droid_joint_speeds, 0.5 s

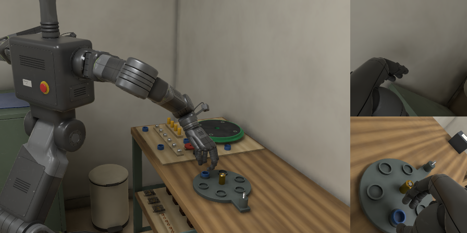R joints 75 121 -109 126 -140 77 -53, 119 -611 63, 4 -3 -100, -26 -97 1, 32, tips 14 23 124, 23 71 125, 6 71 125, -10 41 62, -21 39 57. L joints 32 80 -18 123 56 -91 64, 398 427 225, 0 0 -100, -85 -53 0, 96, tips 15 12 123, 21 -106 124, 4 -106 125, -13 -107 122, -28 -104 102. Torso joints 356. Base. Camera -909 -1147 668, 79 51 -35, 55 -83 3

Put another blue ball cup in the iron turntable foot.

[0.04, -0.39, 0.30, 0.04, 0.11, 0.23, -0.24, 0.62, 0.002, -0.004, 0.000, 0.000, 0.004, 0.000, 0.000, 0.005, 0.000, 0.000, 0.000, 0.005, 0.000, -0.001, 0.002, 0.01, 0.00, 0.00, 0.00, 0.01, -0.01, 0.00, 0.00, 0.000, 0.000, 0.000, 0.000, 0.000, 0.000, 0.000, 0.000, 0.000, 0.000, 0.000, 0.000, 0.000, 0.000, 0.000, -0.003, 0.000, 0.000, 0.000]
